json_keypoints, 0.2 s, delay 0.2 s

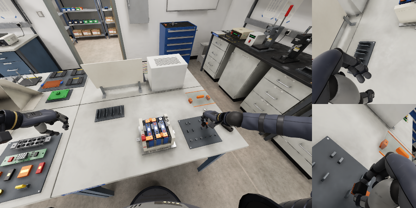R 495 -334 69, 3 0 -100, 96 27 3, 8, tips 15 30 124, 15 62 125, 7 44 68, -10 40 59, -21 40 54. L 392 400 243, -1 0 -100, -82 57 0, 19, tips 15 -30 124, 24 -64 125, 7 -64 125, -10 -40 66, -22 -39 60. Base. Camera 129 -4 677, 67 -4 -74, -5 -100 0
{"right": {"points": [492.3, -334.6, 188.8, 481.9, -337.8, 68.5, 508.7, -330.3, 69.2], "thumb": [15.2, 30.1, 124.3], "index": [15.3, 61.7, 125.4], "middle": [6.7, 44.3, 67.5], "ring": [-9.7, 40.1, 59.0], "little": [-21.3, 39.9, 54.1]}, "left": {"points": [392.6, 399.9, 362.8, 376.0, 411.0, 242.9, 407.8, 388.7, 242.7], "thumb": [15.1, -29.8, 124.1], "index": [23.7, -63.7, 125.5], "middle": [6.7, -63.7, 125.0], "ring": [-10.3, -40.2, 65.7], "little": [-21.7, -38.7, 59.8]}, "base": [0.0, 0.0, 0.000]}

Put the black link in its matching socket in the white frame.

{"right": {"points": [496.8, -309.3, 202.9, 491.0, -312.5, 82.7, 507.4, -301.2, 83.3], "thumb": [16.2, 44.8, 120.2], "index": [17.3, 47.9, 121.3], "middle": [6.7, 44.3, 63.9], "ring": [-9.7, 41.1, 56.6], "little": [-21.4, 41.2, 51.6]}, "left": {"points": [393.1, 400.1, 362.6, 376.2, 411.3, 242.7, 408.3, 388.8, 242.5], "thumb": [15.3, -29.8, 124.1], "index": [23.8, -63.7, 124.9], "middle": [6.6, -62.9, 125.0], "ring": [-10.3, -40.1, 65.6], "little": [-21.4, -38.6, 59.9]}, "base": [0.1, 0.0, 0.000]}
